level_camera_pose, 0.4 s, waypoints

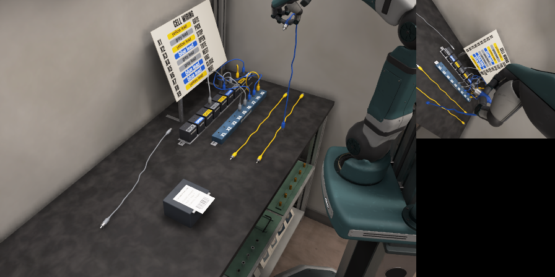R 251 499 1188, 29 93 22, -82 12 56, 2, tips 20 33 107, 19 55 109, 6 45 63. Base. Camera 1027, 0 63 77, 100 0 0
R563625547529593522418512556002t500500500i500500500m500500500 B500500500

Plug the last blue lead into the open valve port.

R565625548530593521419513557000t498504496i502489493m500500499
